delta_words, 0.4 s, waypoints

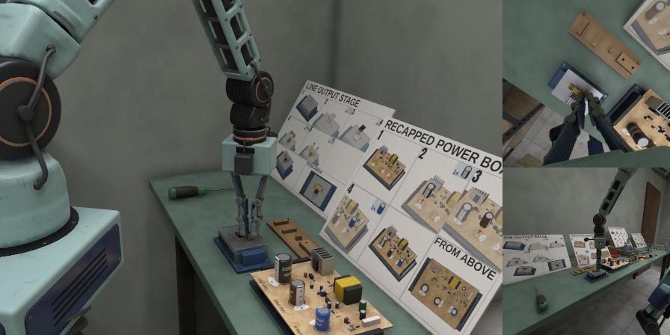R 1 450 910, 1 100 0, 96 -1 -26, 8. Base. Camera 522, 0 34 94, 100 -1 0

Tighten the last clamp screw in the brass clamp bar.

R right 0 tipaway 0 open 15 B500500500
